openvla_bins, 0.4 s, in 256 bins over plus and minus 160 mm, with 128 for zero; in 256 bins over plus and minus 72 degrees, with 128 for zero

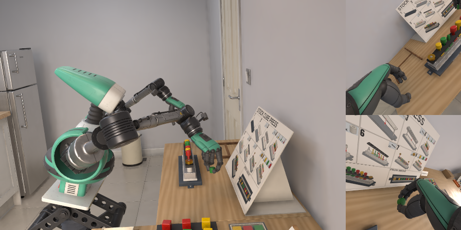R 144 195 1224, 7 98 20, 75 8 -66, 13, tips 15 32 125, 24 59 126, 6 61 125, -10 41 58, -22 41 52. L 29 39 1690, 6 98 21, -96 0 28, 36, tips 15 -21 124, 23 -72 125, 6 -72 125, -10 -40 66, -21 -39 60. Base. Camera 544, -7 -98 -21

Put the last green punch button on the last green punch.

104 94 188 127 99 122 0 128 128 128 128 128 128 128 128 128 127 129 127 128 129 127 128 128 128 128 128 128 95 128 128 128 128 128 128 128 128 128 128 128 128 128 128 128 128 128 128
